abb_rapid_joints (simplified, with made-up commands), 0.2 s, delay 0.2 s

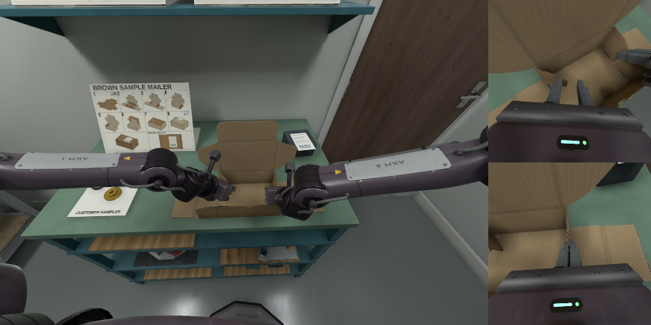R joints 104 29 -125 118 -46 -46 -19, 518 -73 48, 69 10 -71, 15 -99 0, 2. L joints 97 55 -114 126 -36 -30 -63, 498 98 76, 56 -34 -75, -49 -87 2, 28. Torso joints 745. Base. Head 6 46. Camera 138 8 577, 69 7 -72, 10 -100 0
T_ROB_R: MoveAbsJ [103.6,28.7,-125.2,118.5,-46.2,-45.7,-18.8], v10, fine, tool0;
T_ROB_R: g_MoveTo 2.4;
T_ROB_L: MoveAbsJ [97.3,55.3,-114.1,125.6,-36.0,-29.5,-62.7], v10, fine, tool0;
T_ROB_L: g_MoveTo 28.5;
Set_torso [744.7];
Set_base [0.0,0.0,0.0];
Set_head [5.7,45.9];

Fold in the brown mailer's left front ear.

T_ROB_R: MoveAbsJ [103.6,28.8,-125.4,118.3,-45.6,-45.7,-19.3], v10, fine, tool0;
T_ROB_R: g_MoveTo 0.0;
T_ROB_L: MoveAbsJ [101.9,61.7,-111.7,133.9,-43.3,-28.2,-58.3], v200, fine, tool0;
Set_base [-0.1,-0.1,0.0];
